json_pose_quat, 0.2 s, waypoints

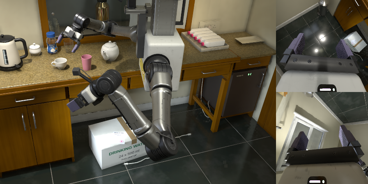R 511 -234 335, 53 36 -77, -83 41 -38, 94. L 396 455 427, 68 -31 -67, -46 -89 -5, 94. Base. Camera 303 1462 1130, -11 -83 -55, -99 10 5
{"right": {"position": [0.511, -0.234, 0.335], "rotation": [0.341, -0.544, 0.767, -0.009], "gripper": 0.094}, "left": {"position": [0.396, 0.455, 0.427], "rotation": [0.073, 0.886, -0.224, 0.400], "gripper": 0.094}, "base": [0.000, 0.000, 0.000]}

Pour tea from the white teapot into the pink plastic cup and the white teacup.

{"right": {"position": [0.486, -0.282, 0.325], "rotation": [0.348, -0.545, 0.762, -0.018]}, "base": [0.000, 0.000, 0.001]}
